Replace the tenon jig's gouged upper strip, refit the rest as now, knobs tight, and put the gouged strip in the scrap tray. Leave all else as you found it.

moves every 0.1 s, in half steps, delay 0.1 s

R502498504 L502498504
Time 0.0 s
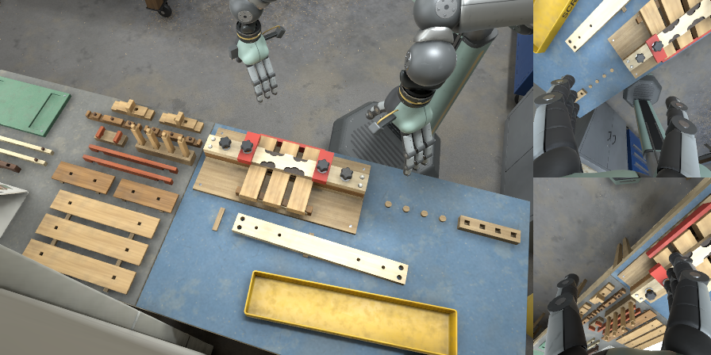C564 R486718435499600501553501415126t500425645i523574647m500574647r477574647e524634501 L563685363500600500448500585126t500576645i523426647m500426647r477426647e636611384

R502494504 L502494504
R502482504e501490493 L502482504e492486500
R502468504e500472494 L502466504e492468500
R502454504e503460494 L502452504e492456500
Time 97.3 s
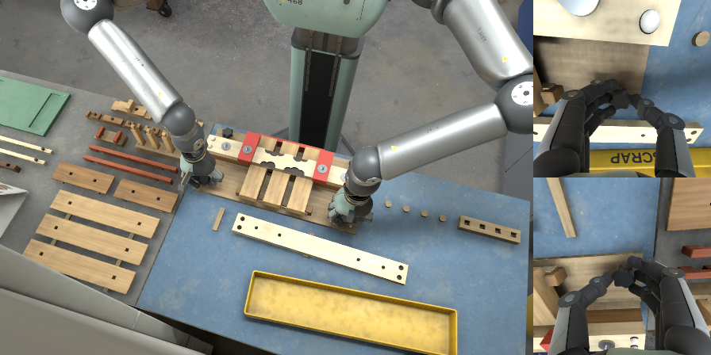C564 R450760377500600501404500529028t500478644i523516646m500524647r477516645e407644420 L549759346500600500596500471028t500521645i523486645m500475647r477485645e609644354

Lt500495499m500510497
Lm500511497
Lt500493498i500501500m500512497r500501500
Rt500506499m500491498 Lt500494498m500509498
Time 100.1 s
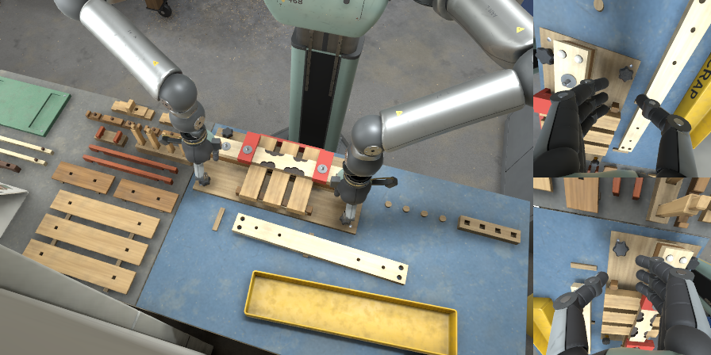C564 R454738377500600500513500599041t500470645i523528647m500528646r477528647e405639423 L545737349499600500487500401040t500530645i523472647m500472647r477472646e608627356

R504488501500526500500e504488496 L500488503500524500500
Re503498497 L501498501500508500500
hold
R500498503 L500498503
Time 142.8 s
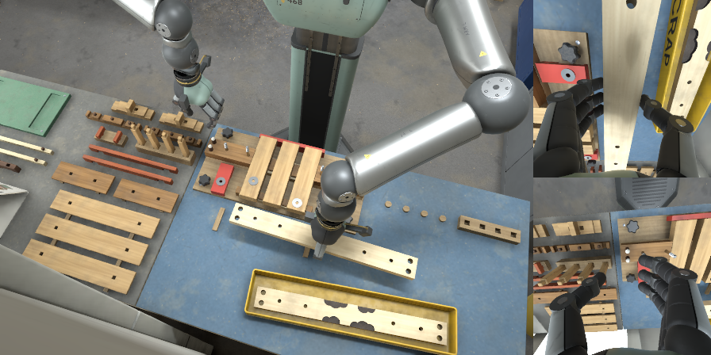C564 R452720405500600500596500471047t500467644i523532647m500532646r477532647e396624445 L529742326497600500470499405046t500532645i523468647m500468646r477468646e593639352

L501488501
hold
hold
hold
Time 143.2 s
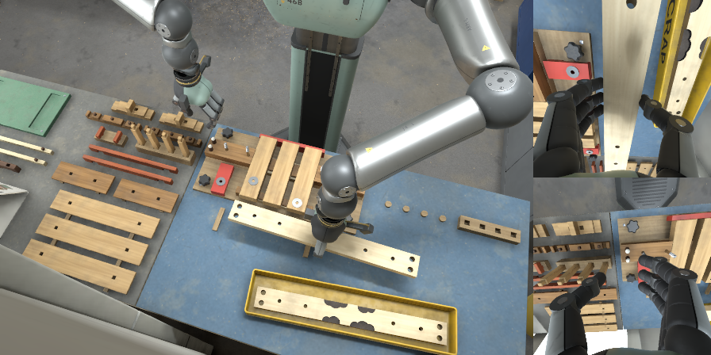C564 R452720405500600500596500471047t500467644i523532647m500532646r477532647e396624445 L529739326497600501469500405046t500532645i523468647m500468646r477468646e593636353

L495494517
L489490536
L481484558499498499500
L476480575500498497500
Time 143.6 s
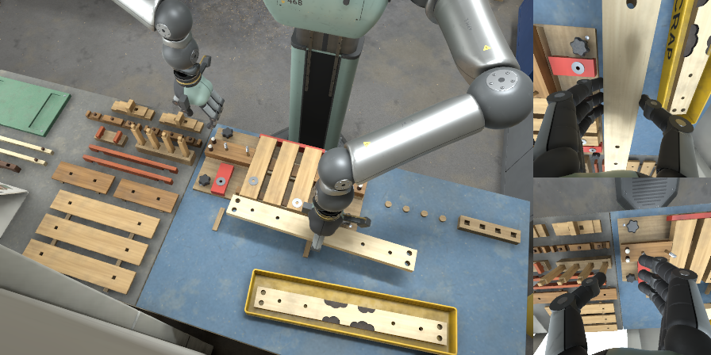C564 R452720405500600500596500471047t500467644i523532647m500532646r477532647e396624445 L528738331497600500470500405046t500532645i523468647m500468646r477468646e593636353

L471480587500498497500
L467480588e466478502
L468486590e456472504
L470492591e456482504
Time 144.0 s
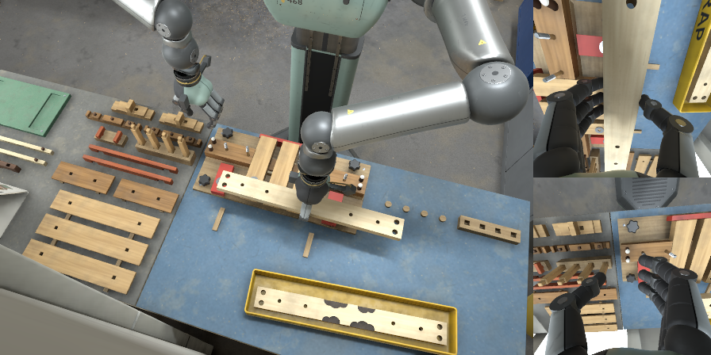C564 R452720405500600500596500471047t500467644i523532647m500532646r477532647e396624445 L521734349499600500471500404046t500532645i523468647m500468646r477468646e589633353

L470498591500500500500
L470498588
L471498589
L470500588e441496509
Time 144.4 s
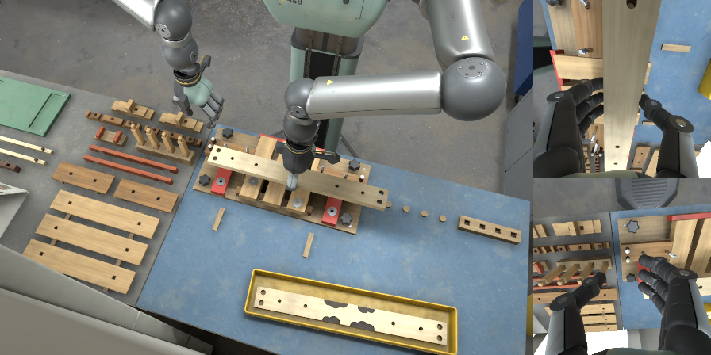C564 R452720405500600500596500471047t500467644i523532647m500532646r477532647e396624445 L514734369499600500471499404046t500532645i523468647m500468646r477468646e580632353

L472506582e433484515
L476512569e444498512
L487510542e466506508
L498506514
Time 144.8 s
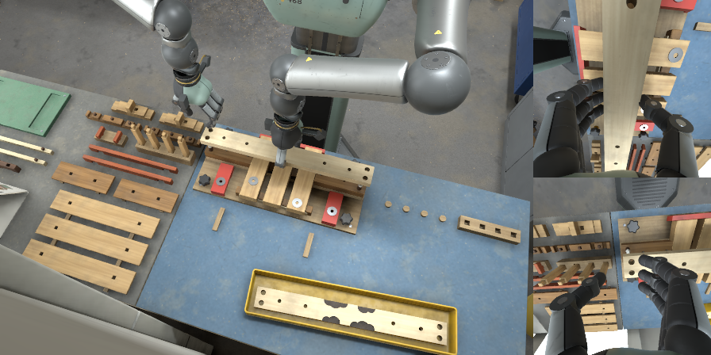C564 R452720405500600500596500471047t500467644i523532647m500532646r477532647e396624445 L507736385500600500471500404046t500532645i523468647m500468646r477468646e567631356

L504502501
L506500500
hold
hold
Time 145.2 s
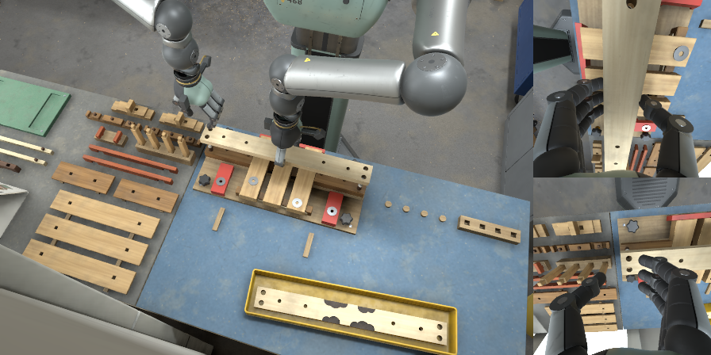C564 R452720405500600500596500471047t500467644i523532647m500532646r477532647e396624445 L507737385499600500471500404046t500532645i523468647m500468646r477468646e566631356

hold
L501500501
L503504500
L506508500
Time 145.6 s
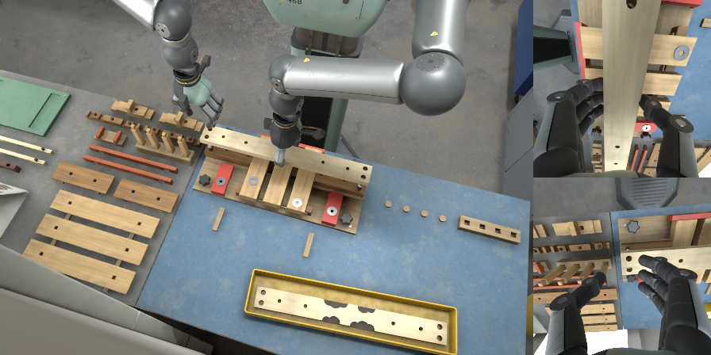C564 R452720405500600500596500471047t500467644i523532647m500532646r477532647e396624445 L507738386499600500471500404046t500532645i523468647m500468646r477468646e566631356

L504508501
L501508501
L501508501500500500500
L501508501
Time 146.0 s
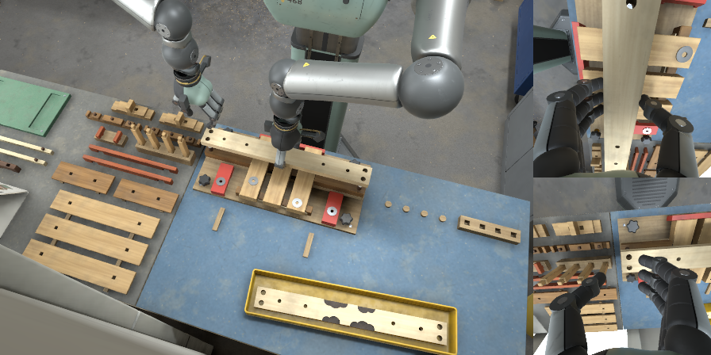C564 R452720405500600500596500471047t500467644i523532647m500532646r477532647e396624445 L507740385499600500471500404046t500532645i523468647m500468646r477468646e565633356

L501508501
L503508503
L503508503
L501508501
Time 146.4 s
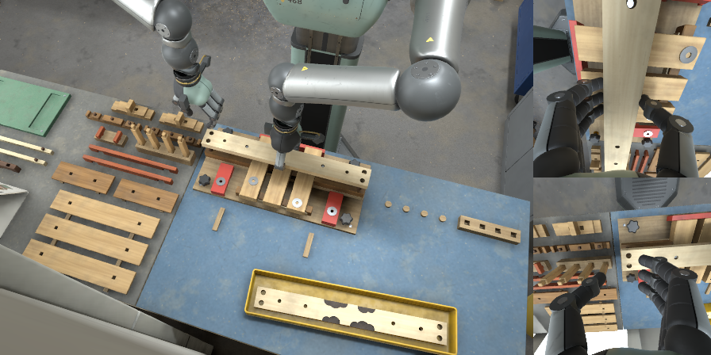C564 R452720405500600500596500471047t500467644i523532647m500532646r477532647e396624445 L507742385500600500471500404046t500532645i523468647m500468646r477468646e565635356

L501508501
L503508503
L504508501
L503508500
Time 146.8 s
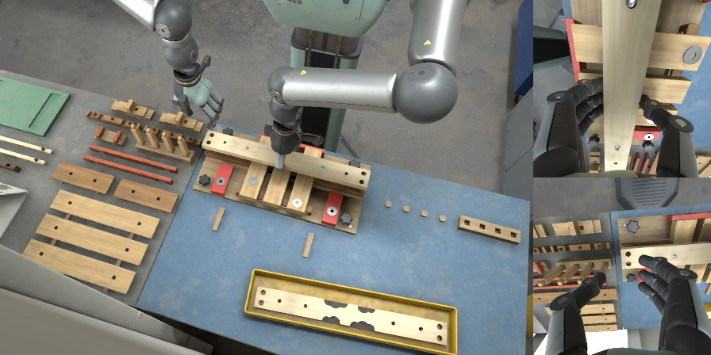C564 R452720405500600500596500471047t500467644i523532647m500532646r477532647e396624445 L507745385500600500471500404046t500532645i523468647m500468646r477468646e564637356

L501508501
L501508501
L501508501
L503508503
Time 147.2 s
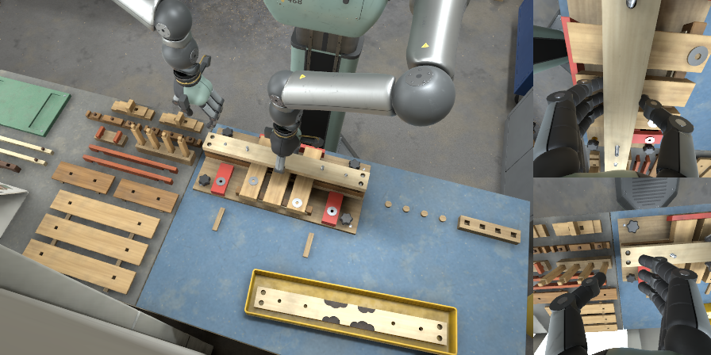C564 R452720405500600500596500471047t500467644i523532647m500532646r477532647e396624445 L507747385500600500471500404046t500532645i523468647m500468646r477468646e564638356

L504508501
L503508500
L501508501
L501506501
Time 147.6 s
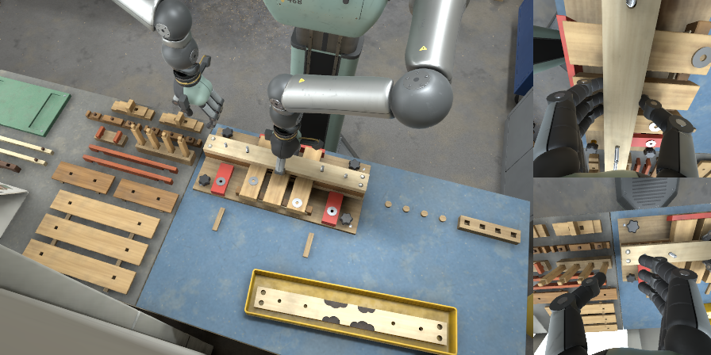C564 R452720405500600500596500471047t500467644i523532647m500532646r477532647e396624445 L507750385500600500471500404046t500532645i523468647m500468646r477468646e564640356

hold
hold
R505502497 L501500501t500479494i500511498m500511498r500512498
R508506488 L501498501t500493499i500504500m500504500r500504500
R513512479 L501488501t500501500i500499500m500499500r500499500
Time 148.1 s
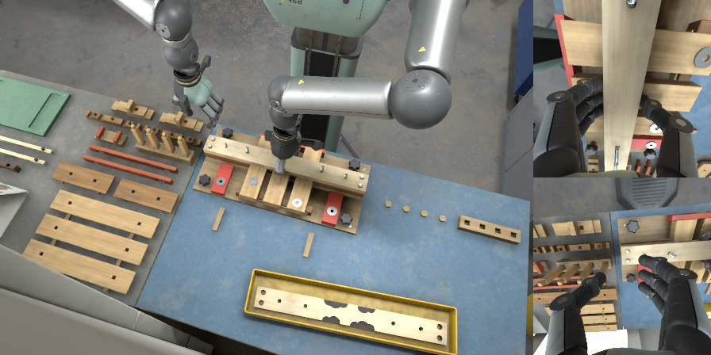C564 R452721405500600500596500471047t500467644i523532647m500532646r477532647e396624444 L507750385500600500471500404046t500532645i523468647m500468646r477468646e563641356

R517520472500498500500 L504474501
R519524463 L508448497500492500500t500501500i500499500m500499500r500499500
R523526459499498501500 L518430489500480500500m500499500
R524528458 L541446472500452500500t500505500i500496500m500496500r500496500e552466493
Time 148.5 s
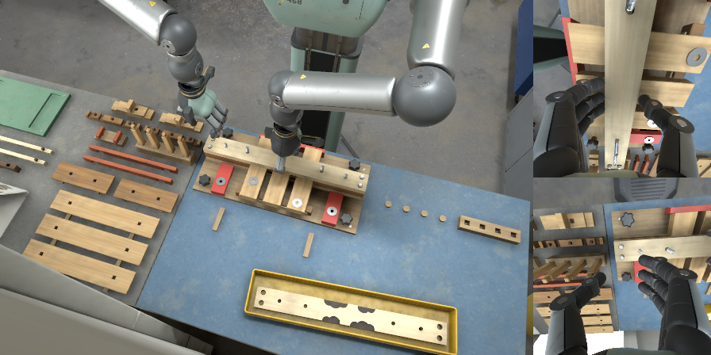C564 R455725398500600501596500472047t500467644i523532647m500532646r477532647e399625437 L508745385500600500473500404049t500533645i523467647m500467646r477467647e565637355

R524528458 L563474454500424500500t500506500i500495500m500495500r500496500
R522528458500498500500 L576490442500406500500m500496500r500496500
R522528458 L580496437500400500500
R519530463e526512462 L581496436500396500500e599508497
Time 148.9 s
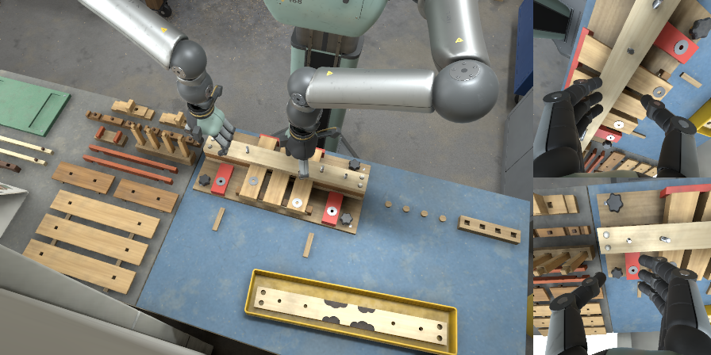C564 R459731389500600501596500473047t500467644i523532647m500532646r477532647e404628426 L519737376500600500523500403057t500538645i523463647m500463646r477463647e581633353

R517534472 L577498440500398500500e590506505
R512538481 L573504445500404500500e584510508
R506544490 L565514451500416500500
R504542496 L542542468499446499500
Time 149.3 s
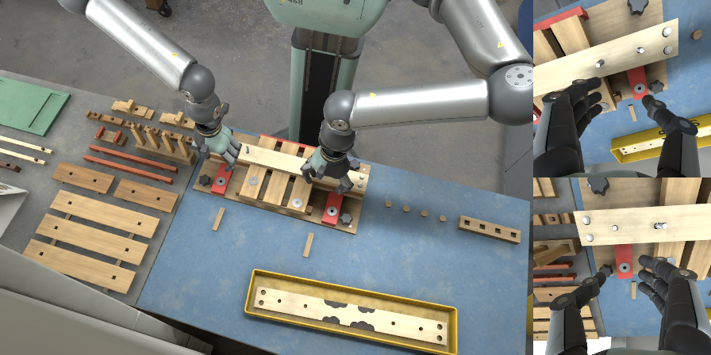C564 R463739382500600501596500473047t500467644i523532647m500532646r477532647e409632418 L536737362500600500584501446059t500539645i523462647m500462646r477462647e602635354

R500538500 L519566485499474499500
R499528501 L504552498
R499518501 L499524501
R500508503
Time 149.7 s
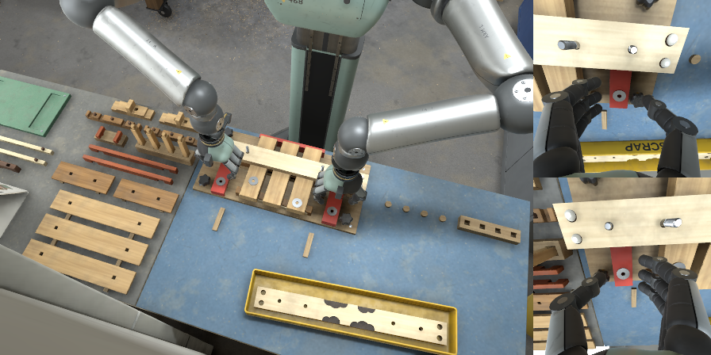C564 R463748381500600501596500473047t500467644i523532647m500532646r477532647e410637416 L542748357500600500595500470059t500539645i523462647m500462646r477462647e607643354

hold
hold
L501498501
R501500501 L501500501t500498500i500502500m500502500r500502500
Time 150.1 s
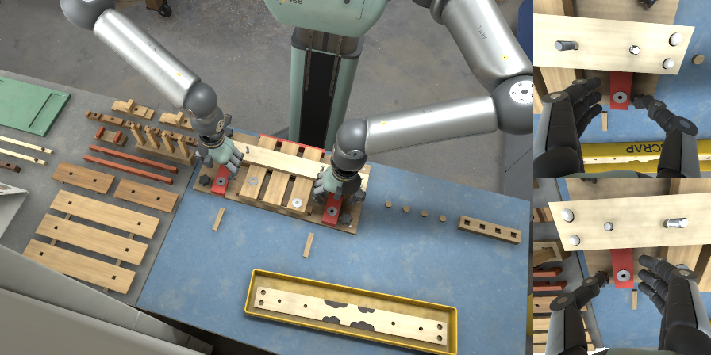C564 R463749381500600500596500473047t500467644i523532647m500532646r477532647e411638416 L542749357500600500595500470059t500539645i523462647m500462646r477462647e606643354

R501508501 L500508503t500495500i500505500m500505500r500505500
R500518503 L500518503500498500500
R500536503 L499536504t500495500i500505500m500505500r500505500
R500548503 L500548506i500502499m500502500r500502499
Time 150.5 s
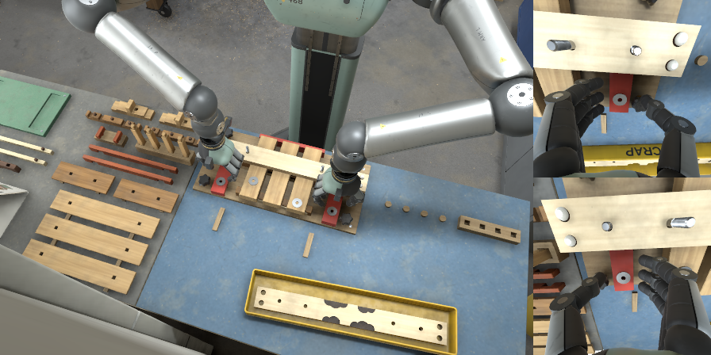C564 R463752381500600500596500473047t500467644i523532647m500532646r477532647e411639415 L542752357500600500596500470052t500536645i523466647m500466646r477466647e606645354

R500540503 L502542504t500488498i500507499m500506500r500507499
R501522501 L500522503t500498500i500501500m500501500r500501500
R500510503e504502496 L500510503t500501500e496502499
R500504503
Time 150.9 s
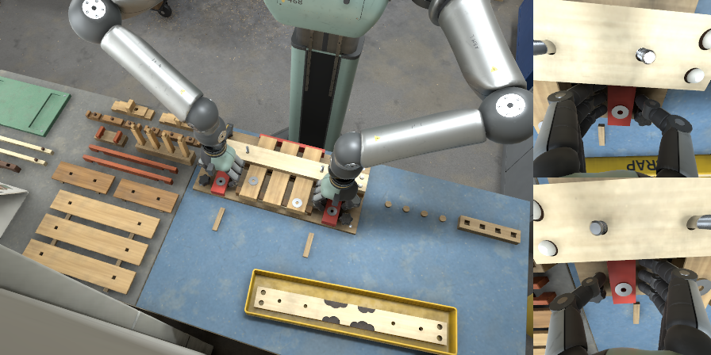C564 R463760381500600501596500473047t500467644i523532647m500532646r477532647e412645414 L541760358500600500596500470042t500529644i523470646m500470646r477470646e604650354

R501500501 L501500501
hold
hold
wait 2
L500498503
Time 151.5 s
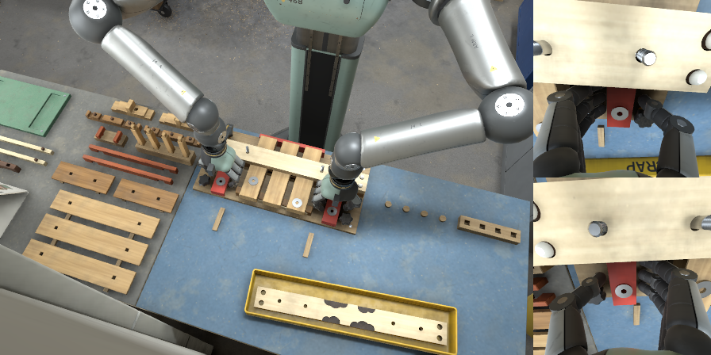C564 R463760381500600500596500473047t500467644i523532647m500532646r477532647e412645414 L542760357500600500596500470047t500533645i523469647m500468646r477469647e604650354

L499498504
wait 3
Rt500503501i500496500m500497500r500496500 Lt500497500i500504500m500503500r500504500
Rt500504501i500495500m500495500r500494500 Lt500496500i500505500m500505500r500505500
Ri500495500 Lt500496500i500505500r500505500
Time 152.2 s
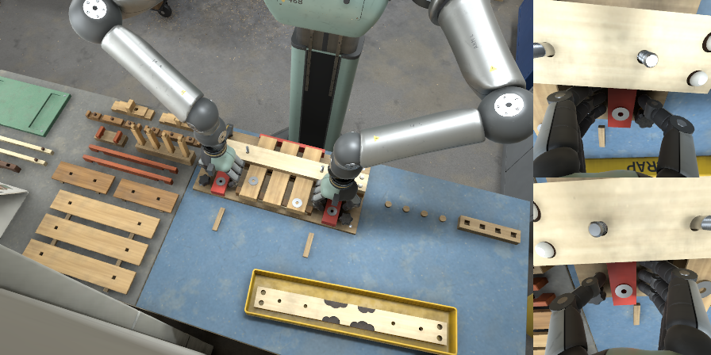C564 R463760381500600500596500473047t500467644i523532647m500531646r477531647e412645414 L541760358500600500596500470046t500533645i523469647m500469646r477469647e604650354

Rt500505500i500495500m500495500r500494500 Lt500496500i500505500m500505500r500505500
Rt500506500i500495500m500495500 Lt500496500i500504500m500505500r500504500
Rt500506498i500497499m500498499r500497499 Lt500499500i500501500m500499500r500501500
Rt500512496i500495498m500496499r500495498 Lt500494498i500503499m500502499r500503499
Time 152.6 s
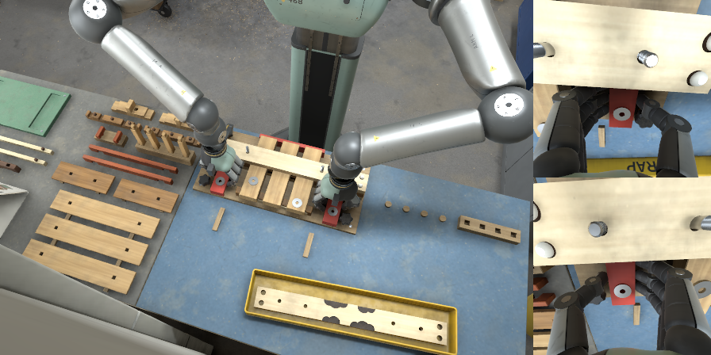C564 R463760381500600500596500473037t500471645i523526647m500526647r477526647e412645414 L541760358500600500595500470037t500530645i523474647m500474647r477474647e604650354

Rt500517494i500492497m500493498r500492497 Lt500487496i500506498m500505498r500506498
Rt500516495i500492498 Lt500484495i500508498m500508498r500508498
Ri500491498m500491498r500490497 Li500508498
R501496501r500490498 L501496501t500485496i500509498r500509498
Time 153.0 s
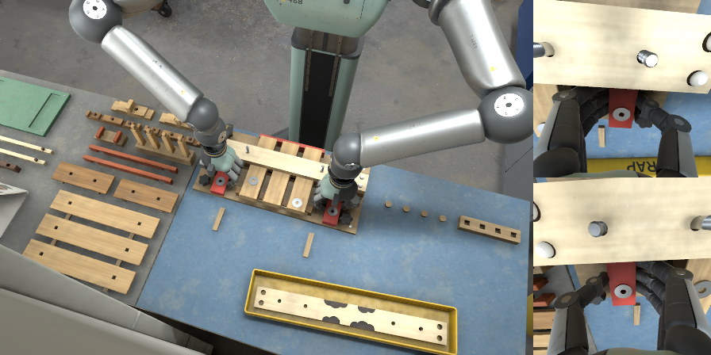C564 R463760381500600500596500473035t500473644i523526646m500526646r477525646e412645414 L541760358500600500596500470035t500528644i523475647m500475646r477475646e604650354

R501492501 L501492501
R500482503 L500482503
R500468503 L500468503
R500450503 L501450501
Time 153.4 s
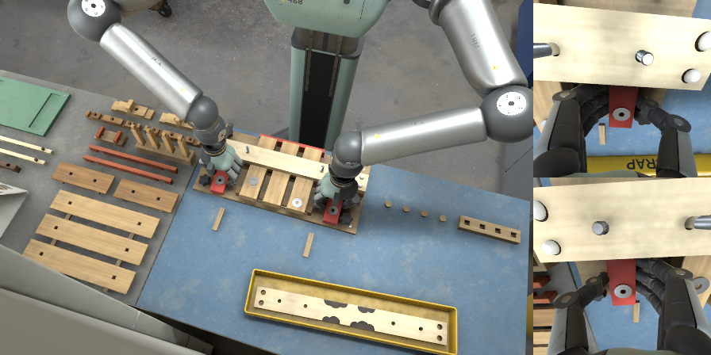C564 R463758381500600500596500473035t500473644i523526646m500526646r477525647e412644414 L541758358500600500595500470035t500528644i523475647m500475646r477475647e604649354

R500428503 L501428501
R503418505e494450513 L500420506e509450502
R510422509e498450511 L498422511e504452501
R521438521 L494438527e499464501
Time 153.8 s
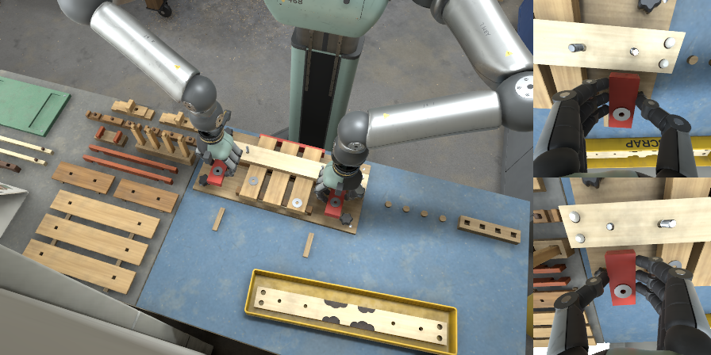C564 R463743381500600500596500473035t500473644i523526646m500526646r477525647e410635417 L541743358500600500595500470035t500528644i523475647m500475646r477475647e607641354

R537462536 L487462550e480464498
R552484547500502500500 L483484568e460466497
R560496553 L479494578
R560502556501502501500 L480502579
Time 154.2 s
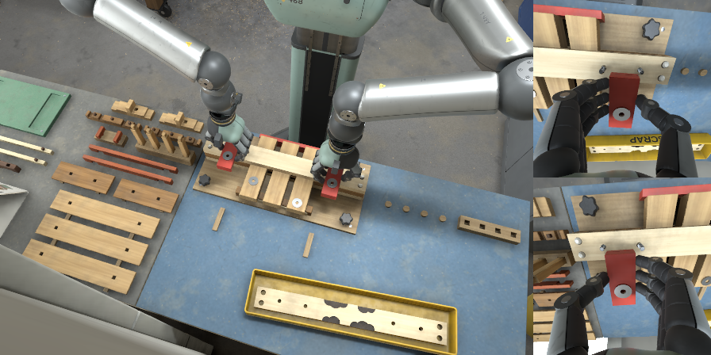C564 R472736389500600500596500472035t500473644i523526646m500526646r477525647e412630416 L538736370500600500595500470035t500528644i523475647m500475646r477475647e603633354

R558508555501502501500 L483508576
R548510540500502500500 L488510559
R524510521 L493508529
R505506507 L499508507
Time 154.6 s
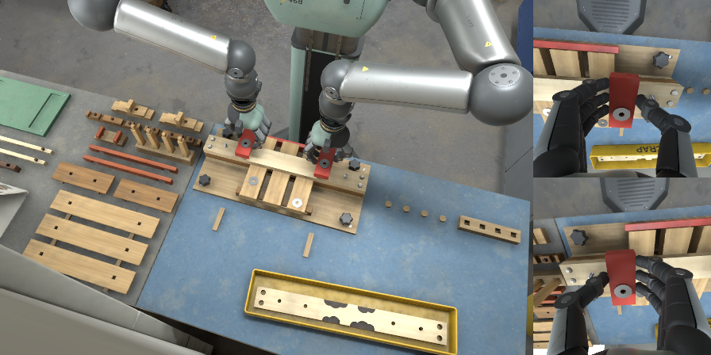C564 R483737398500600500596500471035t500473644i523526646m500526646r477525647e418632409 L535737383500600500595500470035t500528644i523475647m500475646r477475647e593635353

R500504503
R501502501 L501502501
R501500501
hold
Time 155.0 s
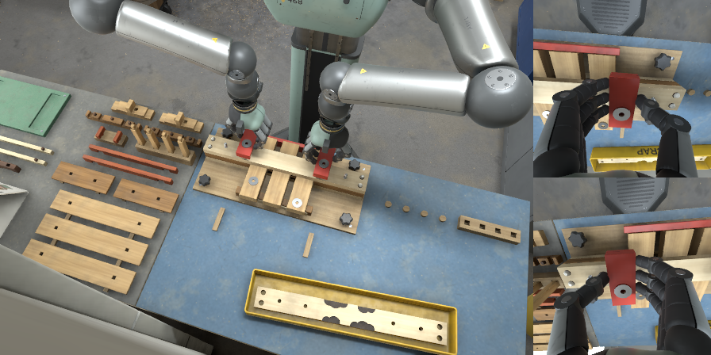C564 R483739399500600500596500471035t500473644i523526646m500526646r477525647e419633408 L535739384500600500595500470035t500528644i523475647m500475646r477475647e592636353

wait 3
R500500503
hold
R500498503
hold
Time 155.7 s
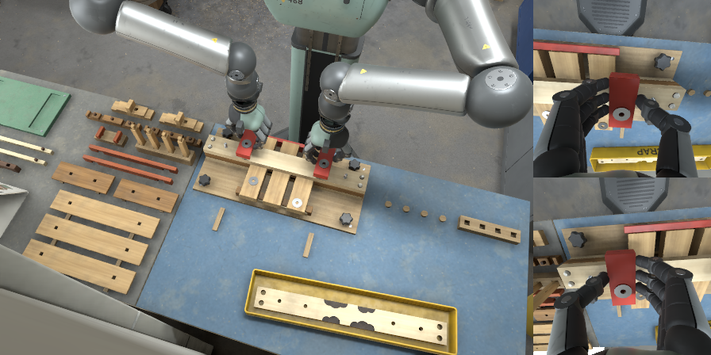C564 R483739399500600500596500471035t500473644i523526646m500526646r477525647e419633408 L535738383500600500595500470035t500528644i523475647m500475646r477475647e593636353

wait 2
R501504501 L497498503500498500500
R501506501500498500500
R500504503 L499502504
L500508503
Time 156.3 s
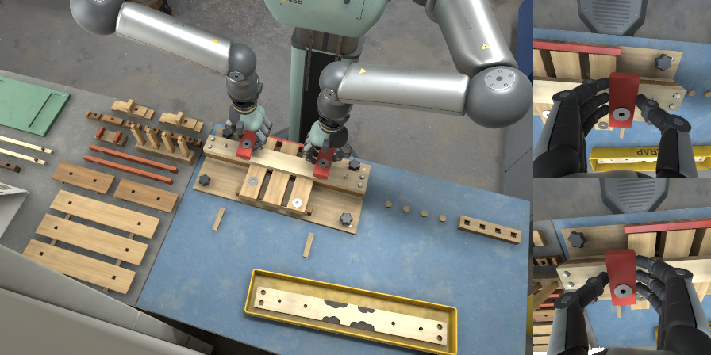C564 R483740399500600500596500471035t500473644i523526646m500526646r477525647e419634408 L534738384500600500596500471035t500528644i523475647m500475646r477475647e592636353

R501504501 L500510503
R501508501 L500508503
R501508501 L501508501
R501508501 L501510501
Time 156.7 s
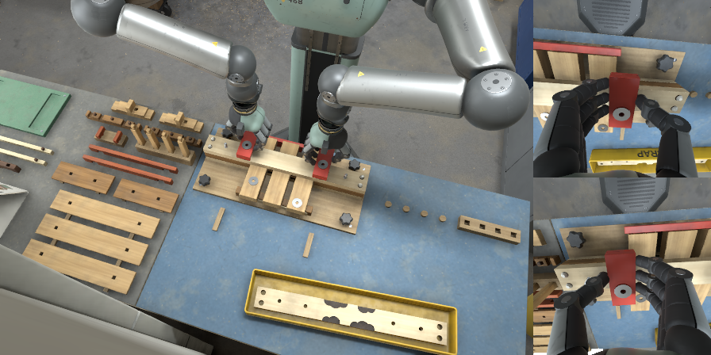C564 R483741399500600500596500472035t500473644i523526646m500526646r477525647e419635408 L534740384500600500596500471035t500528644i523475647m500475646r477475647e591637352

R500508503e505502497 L500510503
R500508503 L500508503499500501500
R500508503 L501508501
R501510501 L501508501
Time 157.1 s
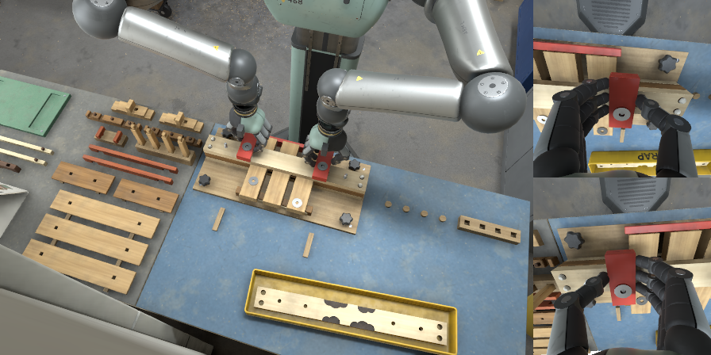C564 R483743399500600500596500472035t500473644i523526646m500526646r477525647e419636407 L534743384500600500596500471035t500528644i523475647m500475646r477475647e591639352

R501510501 L500510503
R501508501 L500510503e494504500
R500508503 L500508503e494500500
R500508503 L501506501
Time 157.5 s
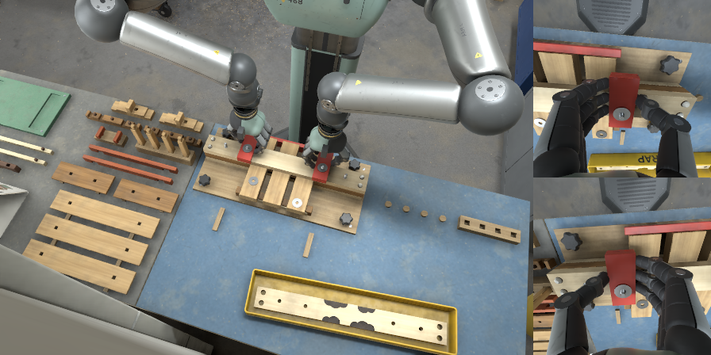C564 R483745399500600500596500472035t500473644i523526646m500526646r477525647e420638407 L534745384500600500596500471035t500528644i523475647m500475646r477475647e591641352

L501504501
hold
hold
Rt500511497i500493499m500493498r500493498 Lt500489497i500507498m500505499r500507498
Rt500504499i500498499m500498499r500497499 Lt500496500i500502500m500502500r500502500
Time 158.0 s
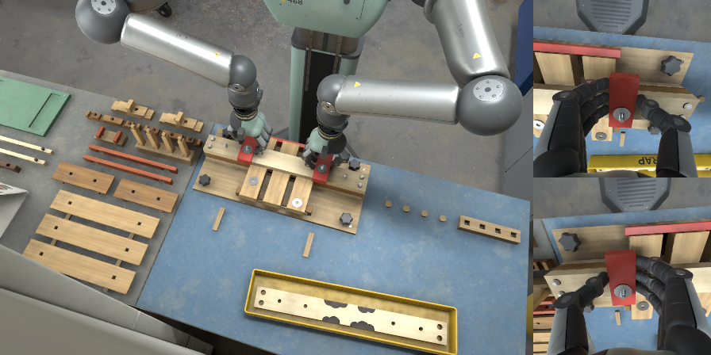C564 R483746399500600500596500472035t500473644i523526646m500526646r477525647e420639407 L534746384500600500596500471035t500528644i523475647m500475646r477475647e591641352

Rt500499500i500501500m500501500r500501500 Lt500501500i500499500m500499500r500499500
hold
Ri500501500m500501500r500501500 Li500499500m500499500r500499500
Rt500499500i500501500m500501500r500502500 Lt500501500i500499500m500499500r500499500
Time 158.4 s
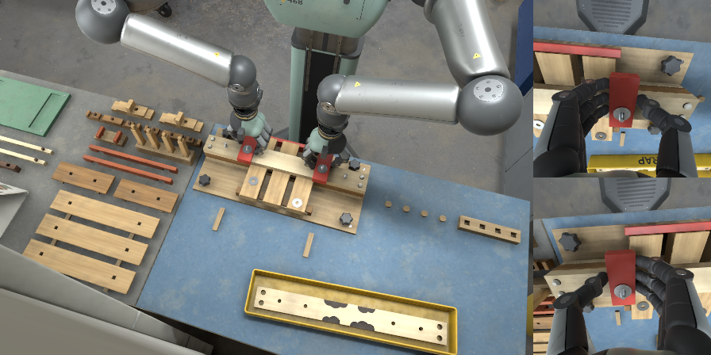C564 R483746399500600500596500472038t500471645i523527646m500527646r477526647e420639407 L534746384500600500596500471038t500530645i523474647m500474646r477474647e591641352

Rt500497500i500503500m500503500r500504500 Lt500503500i500497500m500497500r500497500
Rt500495500i500504500m500504500r500506500 Lt500505500i500494500m500495500r500493500
Rt500496500r500506500 Lt500505500r500493500
Rt500498500 Lt500503500r500496500
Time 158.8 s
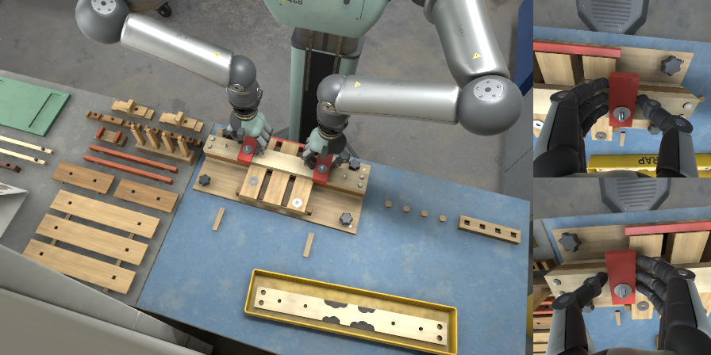C564 R483746399500600500596500472043t500469645i523529646m500529646r477529646e420639407 L534746384500600500596500471043t500532645i523471647m500471646r477471647e591641352

R501498501r500503500 L500496503t500501500m500498500
R501488501 L500488503
R500474500500498500500 L501476501500502500500
R497458495500482500500r500499500 L503460494500518500500
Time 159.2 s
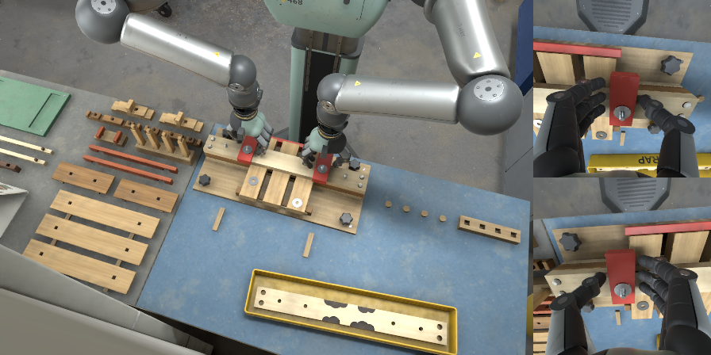C564 R483746399500600500596500472046t500467645i523531646m500531646r477533646e420638407 L534745384500600500596500471048t500534645i523468647m500468646r477467647e591640352

R492450488500462500500m500501500 L501448484500538500500
R483464477500432500500t500499500e490462515 L500462470501568499500
R478482464499406499500e490472515 L499482456500594497500
R473492458499396499500e492480512 L497494449499606499500
